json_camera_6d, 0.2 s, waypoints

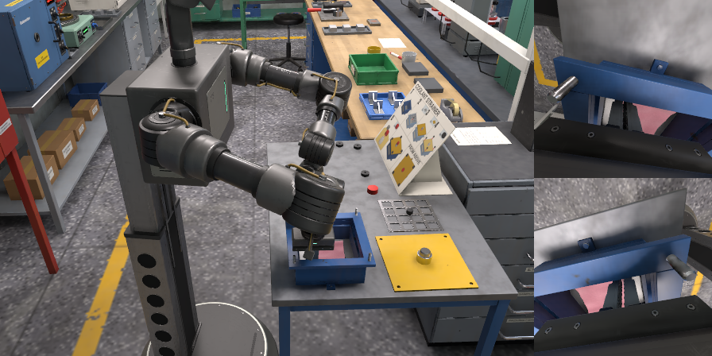R 126 234 1324, 3 74 68, -100 3 0, 6. L 124 179 1412, 3 92 38, 100 -3 0, 4. Base. Camera 1814, -3 -84 -54
{"right": {"position": [0.126, 0.234, 1.324], "rotation": [0.019, 0.677, -0.736, -0.999, 0.032, 0.003], "gripper": 0.006}, "left": {"position": [0.124, 0.179, 1.412], "rotation": [-0.011, -0.385, 0.923, 1.000, -0.029, 0.000], "gripper": 0.004}, "base": [0.000, 0.000, 0.000]}

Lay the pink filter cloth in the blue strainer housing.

{"right": {"position": [0.123, 0.235, 1.324], "rotation": [0.018, 0.677, -0.736, -1.000, 0.029, 0.002], "gripper": 0.021}, "left": {"position": [0.122, 0.179, 1.412], "rotation": [-0.008, -0.386, 0.923, 1.000, -0.027, -0.002], "gripper": 0.021}, "base": [0.000, 0.000, 0.000]}
